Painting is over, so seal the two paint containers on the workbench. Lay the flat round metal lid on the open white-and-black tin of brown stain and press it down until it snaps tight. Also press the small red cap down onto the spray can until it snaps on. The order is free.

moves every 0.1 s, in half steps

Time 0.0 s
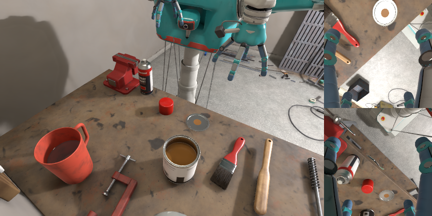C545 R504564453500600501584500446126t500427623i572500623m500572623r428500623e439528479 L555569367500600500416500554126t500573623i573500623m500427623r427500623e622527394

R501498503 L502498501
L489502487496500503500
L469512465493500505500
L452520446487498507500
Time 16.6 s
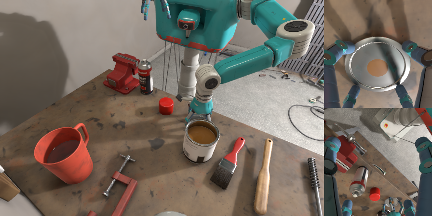C545 R491562468500600501584500446126t500427623i572500623m500572623r428500623e425522496 L535635369500600500450500587090t500552624i551500623m500449623r450500623e602558387

Lt500494499i485500499m500514499r515500499
L501500503t500494500i484500499m500515499r517500499
Lt500495500i482500499m500517499r518500498
Lt500494500i481500498m500519498r520500498
Lt500493499i479500498m500520498r521500497
Lt500492499i477500497m500522498r523500497
Lt500491499i476500497m500523497r524500496
Lt500490499i474500497m500525497r526500496
L501492503t500488499i473500496m500526496r527500495
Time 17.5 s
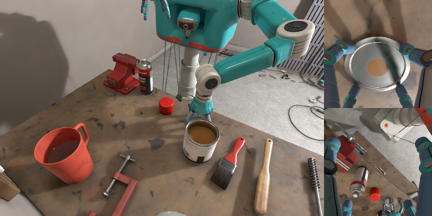C545 R491562468500600501584500446126t500427623i572500623m500572623r428500623e425522496 L535635369500600500450500587086t500548623i551500623m500449623r450500623e602558387

L501474503t500487499i471500496m500528496r529500495
L499450502i470500495m500529495
L502428501
L501410498
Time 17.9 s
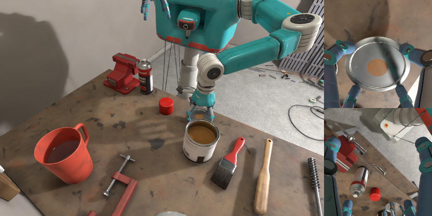C545 R491562468500600501584500446126t500427623i572500623m500572623r428500623e425522496 L535623369500600500450500587086t500548623i551500623m500449623r450500623e603553386

L498398495
L498398483
L496404466e489454503
L492424443
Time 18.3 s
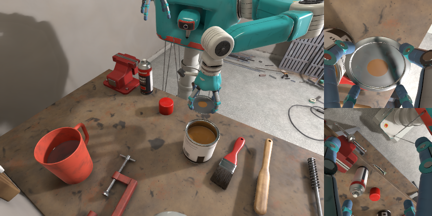C545 R491562468500600501584500446126t500427623i572500623m500572623r428500623e425522496 L534602363500600500450500587086t500548623i551500623m500449623r450500623e603543387

L487448420
L485472406
L485492406
L488502418
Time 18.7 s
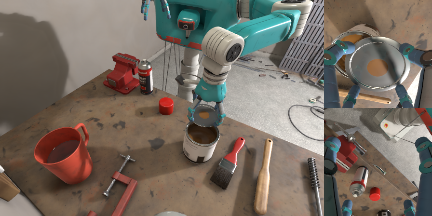C545 R491562468500600501584500446126t500427623i572500623m500572623r428500623e425522496 L531598343500600501450499586086t500548623i551500623m500449623r450500623e590542387

L492508439
L494508460
hold
L501498498
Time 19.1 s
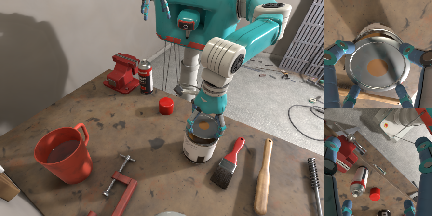C545 R491562468500600501584500446126t500427623i572500623m500572623r428500623e425522496 L529600336500600501450499587086t500548623i551500623m500449623r450500623e579545389

hold
hold
L502510501
L502524501
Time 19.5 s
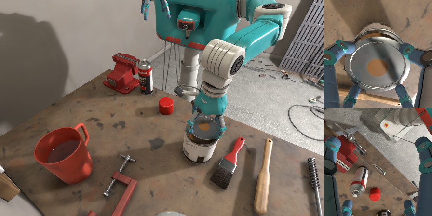C545 R491562468500600501584500446126t500427623i572500623m500572623r428500623e425522496 L530601336500600500450500587086t500548623i551500623m500449623r450500623e579546389

L501526503
L501522503
L501516503
L502510501
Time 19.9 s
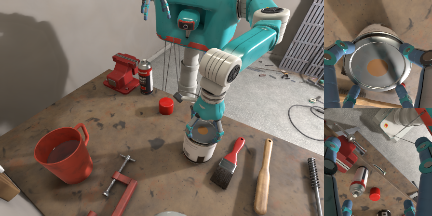C545 R491562468500600501584500446126t500427623i572500623m500572623r428500623e425522496 L529606336500600500450500587085t500548623i551500623m500449623r450500623e579549389

hold
hold
hold
L502510501
L502514501
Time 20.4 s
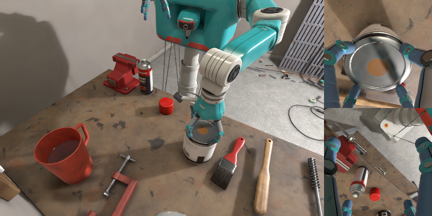C545 R491562469500600501584500446126t500427623i572500623m500572623r428500623e425522496 L529606336500600500450500587086t500548623i551500623m500449623r450500623e579549389

L502516501
L502518501
L504518502
L504520502
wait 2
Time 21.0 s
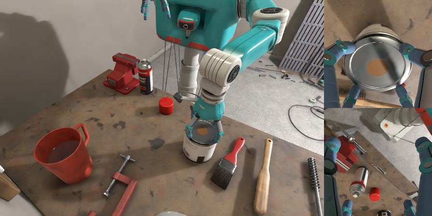C545 R491562469500600501584500446126t500427623i572500623m500572623r428500623e425522496 L529606336500600500450500587086t500548623i551500623m500449623r450500623e579549389

L504510502
L504498502
L504492502
L504488502
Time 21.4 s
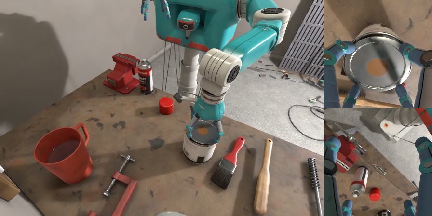C545 R491562468500600501584500446126t500427623i572500623m500572623r428500623e425522496 L529606336500600500450500587085t500548623i551500623m500449623r450500623e580549389

hold
hold
hold
L499492502t500488499i471500495m500528496
